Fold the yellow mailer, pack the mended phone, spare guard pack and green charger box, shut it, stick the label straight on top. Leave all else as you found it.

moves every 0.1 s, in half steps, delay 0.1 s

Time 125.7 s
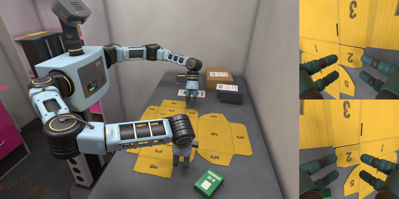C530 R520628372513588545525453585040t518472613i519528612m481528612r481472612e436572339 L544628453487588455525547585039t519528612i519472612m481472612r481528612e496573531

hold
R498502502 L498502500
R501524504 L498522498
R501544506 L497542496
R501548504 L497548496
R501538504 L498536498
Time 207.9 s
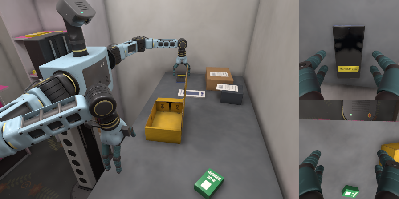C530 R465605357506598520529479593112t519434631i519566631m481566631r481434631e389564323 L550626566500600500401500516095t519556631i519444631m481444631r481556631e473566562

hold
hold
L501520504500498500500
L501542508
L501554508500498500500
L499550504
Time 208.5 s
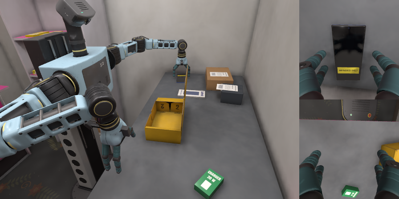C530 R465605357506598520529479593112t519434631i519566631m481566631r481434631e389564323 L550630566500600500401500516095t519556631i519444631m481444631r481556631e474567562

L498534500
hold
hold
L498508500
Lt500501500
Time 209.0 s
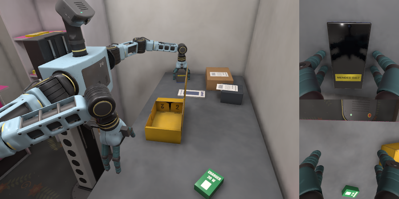C530 R465605356507598520529479593112t519434631i519566631m481566631r481434631e389564323 L550635567500600500401500515096t519556631i519444631m481444631r481556631e475568561

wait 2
Lt500495500i500505500m500505500r500495500
hold
Lt500494500m500505500
Lt500494500i500506500m500506500r500494500
Lt500493501i500507501m500507501r500494501
Lt500493501r500493501
Lt500493501i500507501m500507501
Lr500494500
Lt500494500
Lt500494500i500506500m500506500r500494500
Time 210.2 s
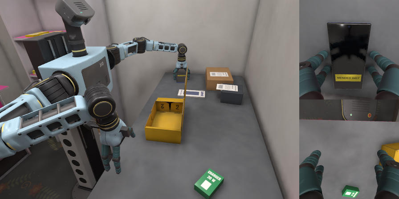C530 R465605356506598520529479593112t519434631i519566631m481566631r481434631e390564323 L550635567500600500401500515083t519548631i519450631m481450631r481549631e475568561

Lt500494500r500494500
Lt500493500i500506500m500506500r500494500
Lt500493501i500506501m500506501r500493501
Lt500493501i500507501m500506501r500493501
Lt500493501m500506501r500493501
Lm500501500
Lt500499500i500501500
hold
Lr500495500
Lt500499500i500502500m500502500r500499500
Lt500490500i500515500m500515500r500485500
Lt500481498i500528497m500528497r500472496
Lt500474497i500537494m500537494r500462493
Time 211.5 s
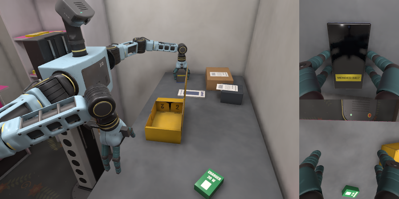C530 R465605356507598520529479593112t519434631i519566631m481566631r481434631e390564323 L550635567500600500401500515072t519543631i519455631m481455631r481543631e475568561

hold
L498504502i500536494r500465493
L498494502
L498464502
L498418502
L493384495
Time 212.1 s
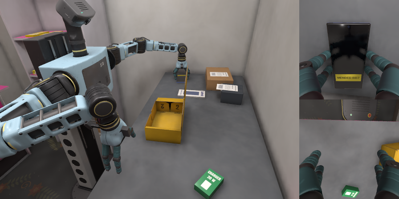C530 R465605357506598520530479593112t519434631i519566631m481566631r481434631e390564323 L550634567500600500401500515069t519541631i519456631m481456631r481541631e474568562

L485376485500506500500
L469400463500524500500
L447432435500550500500
L426462412500570500500
L413480396500582500500
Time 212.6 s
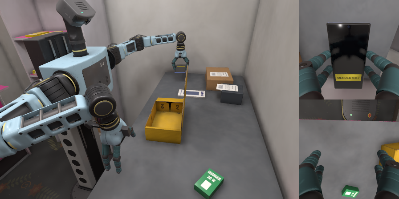C530 R465605357506598520530479593112t519434631i519566631m481566631r481434631e389564323 L545612560501600500405500532069t519541631i519456631m481456631r481541631e467565566

L407492387500586502500
L405496384500586502500
Re498500500 L406498381498588502500e467510510
L411498383498588502500
L417498383498588502500
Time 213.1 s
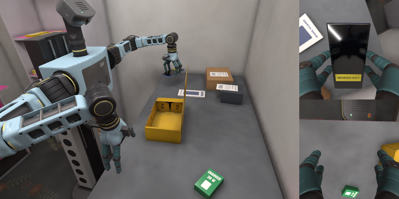C530 R465605357506598520530479593112t519434631i519566631m481566631r481434631e389564323 L528611539501600501437500578069t519541631i519456631m481456631r481541631e458566569

L423500386498590502500
L432500387498590502500
L437500384498590502500
L445498380498590502500
L452498377498590502500
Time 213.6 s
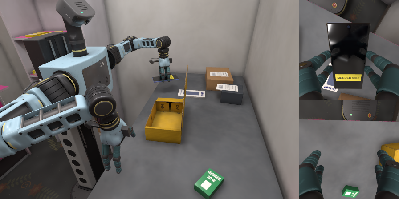C530 R465605357506598520530479593112t519434631i519566631m481566631r481434631e389564323 L512611512501600501504499600069t519541631i519456631m481456631r481541631e462566568

L462498375498590502500
L470498373498590502500e599478441
L477500370498590500500e604474425
L485498368498590500500e604472413
L491498367500588500500e601472399
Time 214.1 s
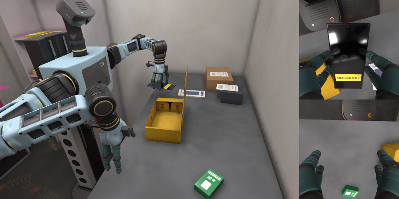C530 R465605357506598520530479593112t519434631i519566631m481566631r481434631e389564323 L506611485500600501564500577069t519541631i519456631m481456631r481541631e483561555

L496498362498582500500
L499498358498578500500
L505498353498576500500
L506498350498574498500
L510498349498574498500e547492351
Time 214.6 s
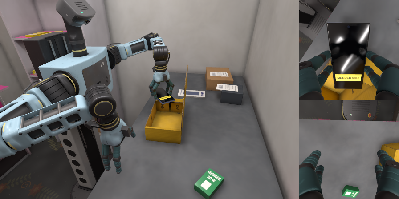C530 R465605357506598520530479593112t519434631i519566631m481566631r481434631e389564323 L506611455499600501596500528069t519541631i519456631m481456631r481541631e502558528

L509502354498572498500e532496358
L508508362498570498500e519500362
L506508391498556498500
L502506436498534498500
hold
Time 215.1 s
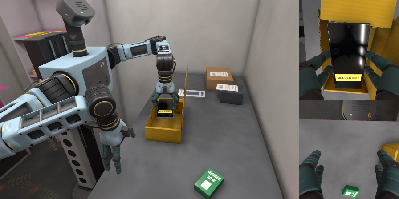C530 R465605356506598520530479593112t519434631i519566631m481566631r481434631e389564323 L508612429500600501599500483069t519541631i519456631m481456631r481541631e506557505

hold
hold
L500498500498500500500
hold
hold
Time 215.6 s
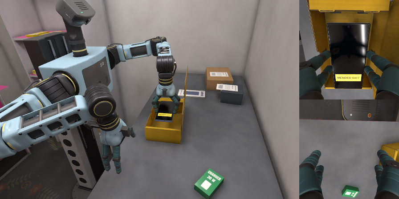C530 R465605356506598520529479593112t519434631i519566631m481566631r481434631e389564323 L509613425500600500597500477069t519541631i519456631m481456631r481541631e506558502

L498512502
L498528502
L498554502
L498574502
L498584502
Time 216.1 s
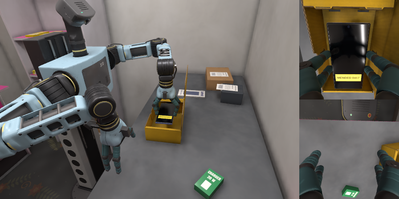C530 R465605356506598520529479593112t519434631i519566631m481566631r481434631e389564323 L509619425500600500597500477069t519541631i519456631m481456631r481541631e506562501

L499580504
L498560502e501522496
L498542502
L498524502
L498512502
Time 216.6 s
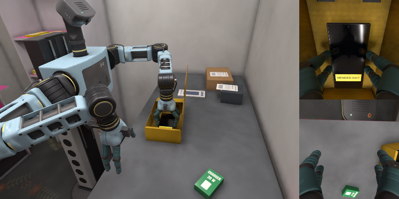C530 R465605356506598520529479593112t519434631i519566631m481566631r481434631e389564323 L509632425500600500597500477069t519541631i519456631m481456631r481541631e507566501

hold
L498500502
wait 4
L499498504
hold
hold
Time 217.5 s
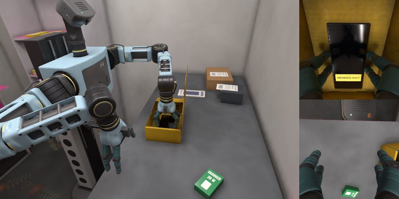C530 R465605356506598520529479593112t519434631i519566631m481566631r481434631e389564323 L509634425500600500597500477069t519541631i519456631m481456631r481541631e507567501

hold
L498496502t500482498i500528497m500528497r500474496
L498492502t500494500i500510500m500510500r500491500
Lt500501500i500499500m500499500r500501500
Lt500503500i500497500m500497500r500503500
Lt500505500i500495500m500495500r500505500
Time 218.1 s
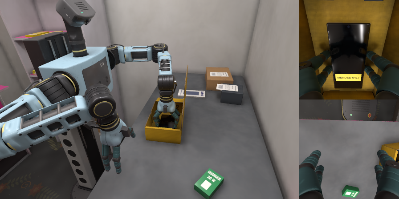C530 R465605356506598520529479593112t519434631i519566631m481566631r481434631e389564323 L509634425500600500597500477074t519543631i519453631m481453631r481544631e507567501

Lt500511500i500490500m500490500r500511500
Lt500509500i500494500m500494500r500509500
Lt500505500i500497500m500498500r500505500
Li500501500
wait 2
L498452502t500507500i500493500m500493500r500508500
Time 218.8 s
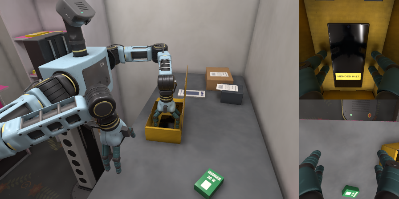C530 R465605356506598520529479593112t519434631i519566631m481566631r481434631e389564323 L509633425500600500597500477090t519553631i519447631m481447631r481552631e507567501

L498408502
L499378504500498500500
L497380515500494500500m500497500e496446513
L494400554500476500500e495454548
L492422597500458500500e489462592
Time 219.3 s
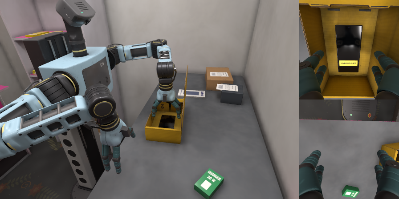C530 R465605356506598520529479593112t519434631i519566631m481566631r481434631e389564323 L509617426500600500598500478103t519560631i519440631m481440631r481560631e506560503

L490440632500444500500e480476622
L491452646500438502500e468484634
L497462643502434502500
L505472635502432502500
L520482627502428502500
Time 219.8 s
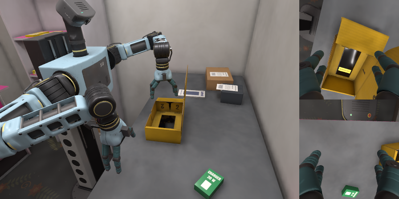C530 R465605357506598520529479593112t519434631i519566631m481566631r481434631e389564323 L507603453501600499598499520104t519560631i519440631m481440631r481560631e499554532

L537490621502426502500
L557498615502428502500
L575502606502432502500
L587508595502436502500e467510543
L598514585502440500500e479506526
